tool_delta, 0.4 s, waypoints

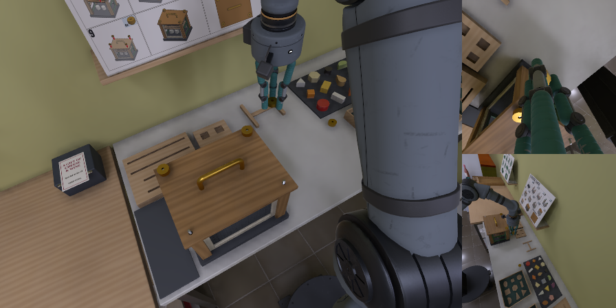R 65 444 455, 0 100 1, 92 0 39, 25. Base. Camera 670, -7 82 56, 100 9 0

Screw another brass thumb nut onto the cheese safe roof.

R453441455501499409475
